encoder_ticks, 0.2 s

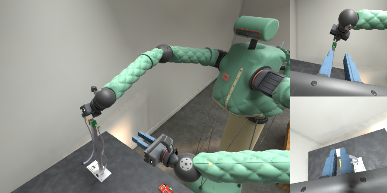R joints 104 -8 -124 42 -101 79 -67, 1100 70 1215, 52 -51 -69, -81 -54 -21, 10. L joints 112 65 -124 96 33 33 61, 894 368 1278, 56 -83 0, -83 -56 0, 24. Torso joints 788. Camera 1009 829 1737, -25 -83 -50, -96 28 1
3235,1958,636,2528,901,2947,1288,10,3322,2788,632,3137,2419,2418,2741,24,788

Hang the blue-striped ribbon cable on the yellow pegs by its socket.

3237,1951,636,2534,901,2956,1296,0,3322,2787,632,3137,2419,2418,2741,24,788
